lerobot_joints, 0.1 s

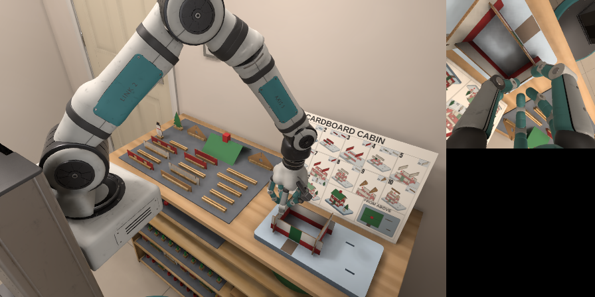R joints 38 38 107 4 36 -124, 469 -307 917, 1 4 -100, 12 99 4, 19, tips 0 -16 146, 41 -13 147, 11 15 147, -10 15 147, -41 -13 147. Torso joints 760. Base. Camera -161 -499 1577, 67 45 -59, 55 -84 -1
{"j1.pos": 37.9, "j2.pos": 38.5, "j3.pos": 106.7, "j4.pos": 3.7, "j5.pos": 35.5, "j6.pos": -124.2, "grip.pos": 12, "thumb_x.pos": 0.0, "thumb_y.pos": -15.6, "thumb_z.pos": 146.5, "index_x.pos": 40.7, "index_y.pos": -13.3, "index_z.pos": 146.6, "middle_x.pos": 10.6, "middle_y.pos": 14.7, "middle_z.pos": 146.5, "ring_x.pos": -10.5, "ring_y.pos": 15.0, "ring_z.pos": 146.5, "little_x.pos": -40.7, "little_y.pos": -13.3, "little_z.pos": 146.6, "t1.pos": 759.7, "forward.pos": 0.0, "left.pos": 0.0, "turn_left.pos": 0.0}

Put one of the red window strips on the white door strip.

{"j1.pos": 34.7, "j2.pos": 34.2, "j3.pos": 110.0, "j4.pos": 3.8, "j5.pos": 36.3, "j6.pos": -116.2, "grip.pos": 12, "thumb_x.pos": 0.0, "thumb_y.pos": -15.3, "thumb_z.pos": 146.3, "index_x.pos": 40.4, "index_y.pos": -13.3, "index_z.pos": 146.5, "middle_x.pos": 11.2, "middle_y.pos": 14.8, "middle_z.pos": 145.9, "ring_x.pos": -10.8, "ring_y.pos": 15.2, "ring_z.pos": 145.9, "little_x.pos": -40.4, "little_y.pos": -13.3, "little_z.pos": 146.5, "t1.pos": 759.6, "forward.pos": -0.2, "left.pos": 0.0, "turn_left.pos": 0.0}
